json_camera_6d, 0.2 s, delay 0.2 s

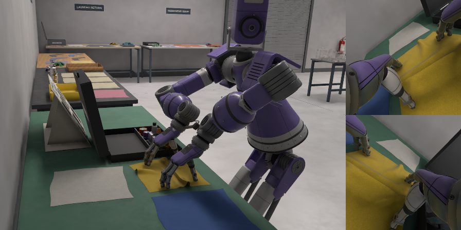R -36 184 1352, -3 96 27, -93 7 -35, 96, tips 16 -19 120, 22 112 122, 5 116 123, -13 104 122. L 27 229 1194, -3 96 27, 93 -7 35, 96, tips 15 9 124, 22 -112 122, 5 -117 123, -13 -104 122. Base. Camera 556, 3 -96 -27
{"right": {"position": [-0.036, 0.184, 1.352], "rotation": [0.358, 0.260, -0.897, -0.933, 0.067, -0.353], "gripper": 0.096, "thumb": [0.016, -0.019, 0.120], "index": [0.022, 0.112, 0.122], "middle": [0.005, 0.116, 0.123], "ring": [-0.013, 0.104, 0.122]}, "left": {"position": [0.027, 0.229, 1.194], "rotation": [-0.361, -0.264, 0.894, 0.932, -0.073, 0.355], "gripper": 0.096, "thumb": [0.015, 0.009, 0.124], "index": [0.022, -0.112, 0.122], "middle": [0.005, -0.117, 0.123], "ring": [-0.013, -0.104, 0.122]}, "base": [0.000, 0.000, 0.000]}

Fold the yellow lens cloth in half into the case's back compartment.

{"right": {"position": [-0.037, 0.186, 1.352], "rotation": [0.358, 0.260, -0.897, -0.933, 0.067, -0.353], "gripper": 0.094, "thumb": [0.015, -0.013, 0.122], "index": [0.022, 0.106, 0.124], "middle": [0.004, 0.107, 0.125], "ring": [-0.013, 0.107, 0.122]}, "left": {"position": [0.027, 0.231, 1.195], "rotation": [-0.360, -0.264, 0.895, 0.933, -0.076, 0.353], "gripper": 0.096, "thumb": [0.015, 0.015, 0.122], "index": [0.022, -0.106, 0.124], "middle": [0.004, -0.107, 0.125], "ring": [-0.013, -0.107, 0.122]}, "base": [0.000, 0.000, 0.000]}
